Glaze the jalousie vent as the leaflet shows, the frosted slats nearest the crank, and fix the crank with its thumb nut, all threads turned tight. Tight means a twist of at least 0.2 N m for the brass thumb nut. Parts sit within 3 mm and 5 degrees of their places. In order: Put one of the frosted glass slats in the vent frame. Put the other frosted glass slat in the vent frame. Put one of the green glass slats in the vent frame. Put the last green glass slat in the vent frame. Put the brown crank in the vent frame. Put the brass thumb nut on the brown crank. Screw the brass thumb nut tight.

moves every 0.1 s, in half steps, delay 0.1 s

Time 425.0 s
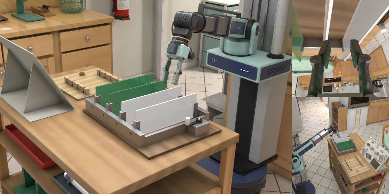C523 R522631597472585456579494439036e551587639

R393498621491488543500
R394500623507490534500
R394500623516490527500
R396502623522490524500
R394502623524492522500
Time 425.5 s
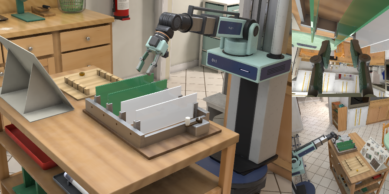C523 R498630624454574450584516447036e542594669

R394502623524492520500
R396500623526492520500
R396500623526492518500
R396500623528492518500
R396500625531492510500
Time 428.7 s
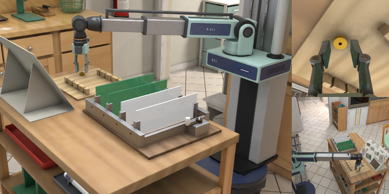C523 R423664714500600500599500487036e447608720

R500518500
hold
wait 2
R500500500500500500464
hold
hold
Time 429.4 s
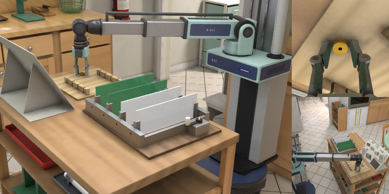C523 R423667714500600500599500487036e447611720

hold
hold
hold
R500496500
R500480500
R500458500
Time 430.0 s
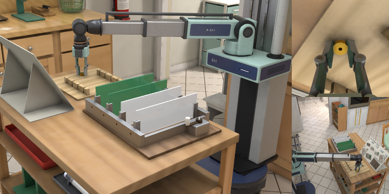C523 R423667714500600500599500487024e447611720

R502426498498500504500
R505400492499498508500
R520382474497490512500
R538378453497482514500
R560392427496470520500
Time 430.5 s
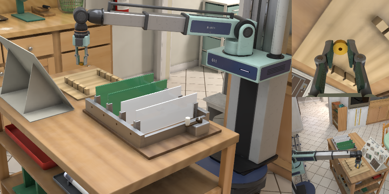C523 R424650713496600499599504488024e450597719

R575412408496460526500
R584438395495452537500
R585458391492446549500
R587474391491444557500
R589482390491442561500
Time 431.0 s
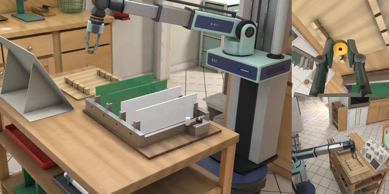C523 R440632693475596491595526518024e477583706

R589488388493442563500
R591494386495442561500
R593496384502442552500
R597498382509442541500
R599500380516442529500
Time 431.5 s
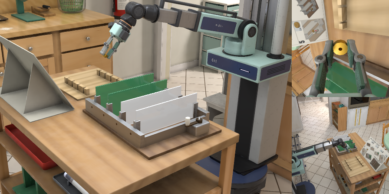C523 R460629668444577469558563552024e513591698

R601502379522442520500
R601500379525442516500
R603500379525442516500
R603500379525442516500
R603502379523442516500
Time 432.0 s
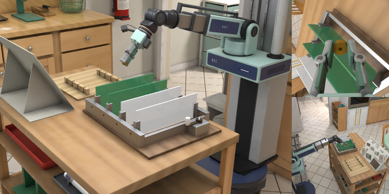C523 R483629642447572456516560579024e532593682

R601502379524442518500
R601500379523442516500
R601500381529442512500
R601502383537442505500
R599502388546442496500
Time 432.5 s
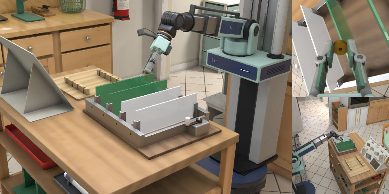C523 R506629615459576449472542586024e545592663

R596502392555444488500
R596502394561446479500
R598500392562448475500
R599500390560452473500
R599502390556458475500
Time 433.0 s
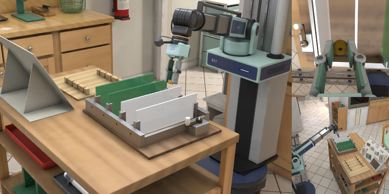C523 R528630591484595472438512578024e549582628

R596518392543466481500
R586538401529476488500
R562558429513486493500
R537570459
R515560483
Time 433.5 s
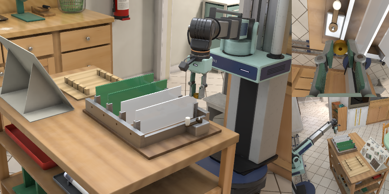C523 R548636569499600500421499562024e558584592

R504542496
R500520498
R500508500
hold
hold
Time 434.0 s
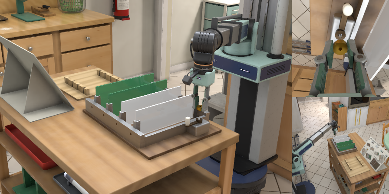C523 R550644567500600500421500561024e559591590

hold
hold
hold
R498500500
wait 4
R500504500
R500508500
R500512500
R500512500
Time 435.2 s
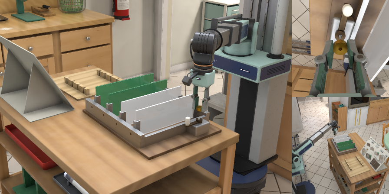C523 R550645567500600500421500561024e559592590

R500514500
R500514500
R500514500
R500512500
R500512500
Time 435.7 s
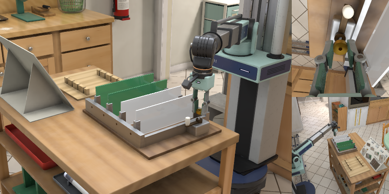C523 R550648567500600500421500561024e559595590

R500512498
R500514500
R500514500
R500514500
R500512500
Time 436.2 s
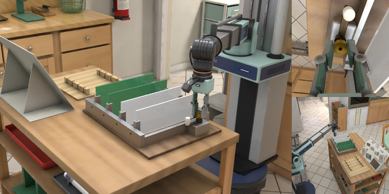C523 R550651567500600500421500561024e559597590

R500508500502500500500
hold
R500500500500500500500
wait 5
R500500502500510500500
R500502502500526500500
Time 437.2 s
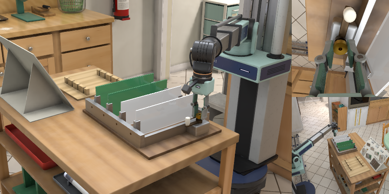C523 R550652567500600500421500561024e559598590

R500502502500560500500
R500502502500594500500
R500502502500616500500
R500502502500624500500
R500502502500626500500
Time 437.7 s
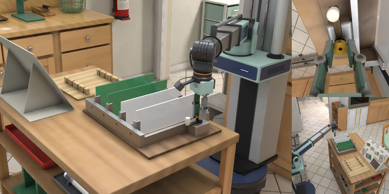C523 R550652567500600500460500592024e559598590

R500502502500626500500
R500502500500626500500
R500502500500626500500
R500502500500626500500
R500502500500626500500
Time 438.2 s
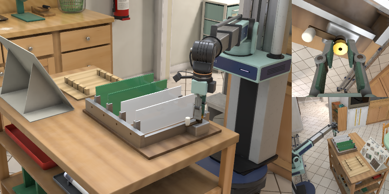C523 R550652567500600500552500585024e559598590

R500502500500626500500
R500502500500626500500
R500502500500626500500
R500502500500628500500
R500502500500628500500
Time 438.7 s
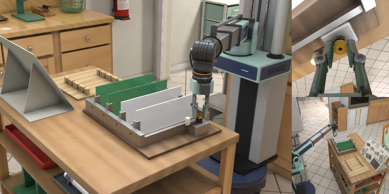C523 R550652567500600500600500505024e559598590

R500502500500626500500
R498502500500626500500
R498502500500626500500
R498502500500626500500
R498502500500626500500
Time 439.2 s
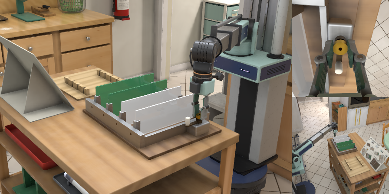C523 R550652567500600500561500420024e559598590

R498502500500626500500
R498502500500628500500
R498502500500628500500
R498502500500626500500
R498502500500626500500
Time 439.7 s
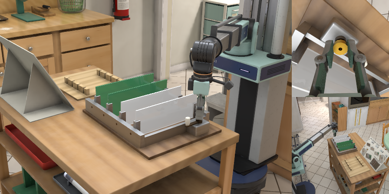C523 R550652567500600500468500405024e559598590

R498502500500626500500
R498502500500626500500
R498502502500624500500
R498502502500608500500
R498502502502584500500
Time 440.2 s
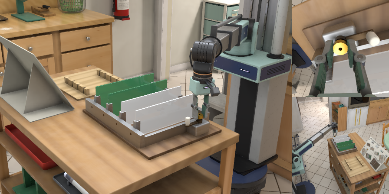C523 R550652566500600500404500472024e559598590

R498502502502550500500
R498502502500524500500
hold
hold
hold
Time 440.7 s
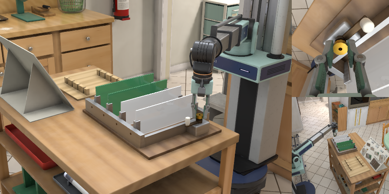C523 R550652566500600500401500511024e559598590

R500502502500490500510
R500500502502474500500
R498500502502438500500
R498500504500402500500
R500500502500378500500
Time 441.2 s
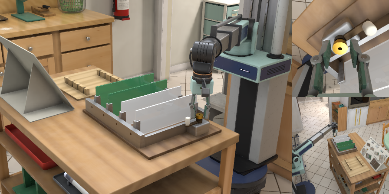C523 R550652567500600500401500488035e559598590

R500498500500370500500
R500498498500370500500
R500500500500370500500
R500500500500370500500
R500500500500370500500
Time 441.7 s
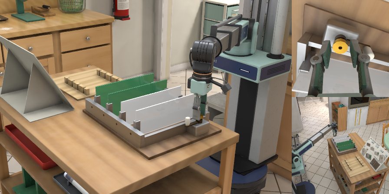C523 R550652567500600500455500411035e559598590

R500500500500370500500
R500500500500370500500
R500500500500370500500
R500500500500370500500
R500500500500370500500
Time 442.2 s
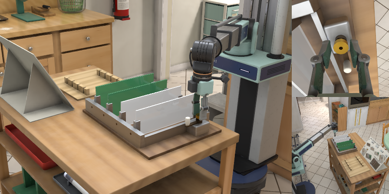C523 R550652567500600500551500414035e559598590

R500500500500370500500
R500500500500370500500
R500500500500370500500
R500500500500370500500
R500500500500370500500
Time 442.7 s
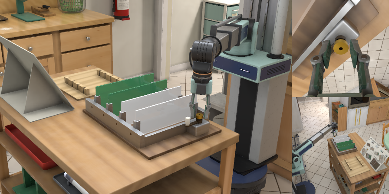C523 R550652567500600500600500496035e559598590

R500500500500370500500
R500500500500370500500
R500500500500370502500
R500500500500370502500
R502500500500370500500
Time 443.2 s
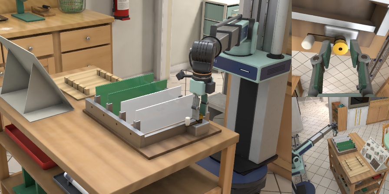C523 R550652567500600500558500582035e559598590

R500500500500370500500
R500500500500370500500
R500500500500372500500
R500500500500390500500
R500500500500414500500
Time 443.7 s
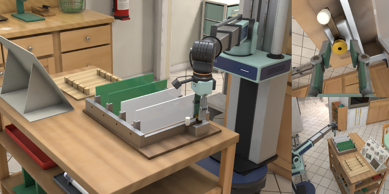C523 R550652567500600500463500593035e559598590

R500500500500448500500
hold
hold
hold
hold
R500500500500510500466
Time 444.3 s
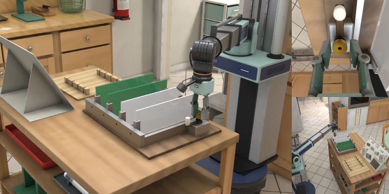C523 R550652567500600500437500578035e559598590

R500500500500526500500
R500500500500562500500
R500502502500596500500
R500502502500620500500
R500502500500628500500
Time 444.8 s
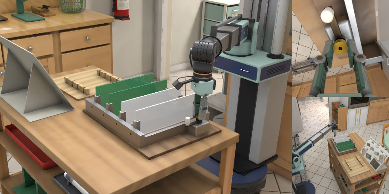C523 R550652567500600500473500596025e559598590

R500502500500630500500
R500502500500630500500
R500502500500630500500
R500502500500630500500
R498502500500630500500
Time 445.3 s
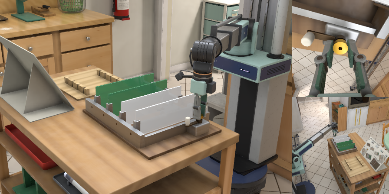C523 R550652567500600500566500575025e559598590

R498502500500630500500
R498502500500632500500
R500502500500632500500
R500502500500630500500
R500502500500630500500
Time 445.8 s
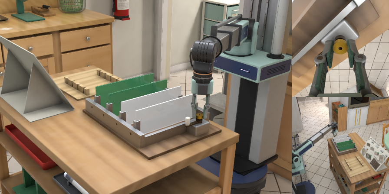C523 R550652567500600500599500484025e559598590

R498502500500630500500
R498502500500630500500
R498502500500630500500
R498502500500630500500
R498502500500632500500
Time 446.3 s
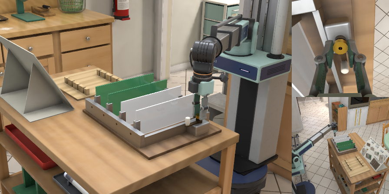C523 R550652567500600500541500409025e559598590

R500502502500632500500
R500502502500630500500
R500502500500630500500
R500502500500630500500
R500502500500630500500
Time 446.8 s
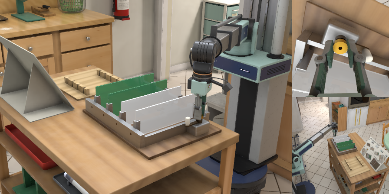C523 R550652567500600500445500417024e559598590

R500502500500630500500
R500502500500628500500
R498502500500610500500
R498502500500586500500
R498502500500552500500
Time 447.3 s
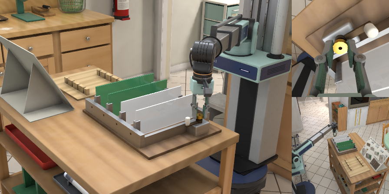C523 R550652567500600500400500495024e559599590

hold
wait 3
R500500500500500500500
hold
hold
hold
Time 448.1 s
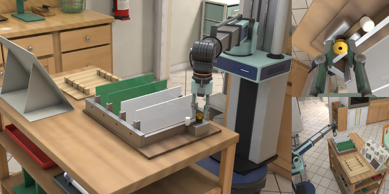C523 R550652567500600500401500512024e559598590

R498500500500488500510
R498500500500474500500
R498500500500438500500
R500500500500404500500
R502500500500380500500
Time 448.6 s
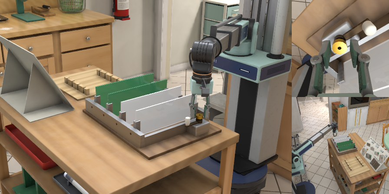C523 R550652567500600500401500488035e559598590

R502500500500372500500
R500500500500370500500
R500500500500370500500
R500500500500370500500
R500500500500370500500
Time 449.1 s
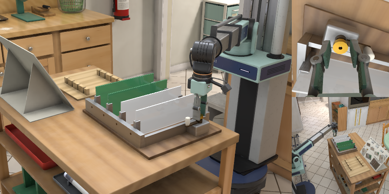C523 R550652567500600500454500411035e559598590

R500500500500370500500
R500500500500370500500
R500500500500370500500
R500500500500370500500
R500500500500370500500
